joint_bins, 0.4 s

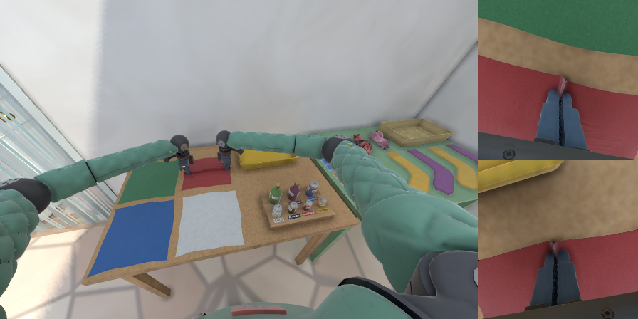R joints 69 31 -87 90 72 -82 -28, 812 -84 14, 0 0 -100, -100 5 0, 2. L joints 70 35 -87 90 -108 81 -37, 821 138 13, 0 0 -100, 100 -5 0, 2. Torso joints 728. Base. Head -12 42. Camera 147 -17 693, 72 -15 -68, -21 -98 0

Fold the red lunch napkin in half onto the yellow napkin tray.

132 130 131 133 131 122 130 0 133 130 130 133 131 134 130 0 128 128 128 128 128 128
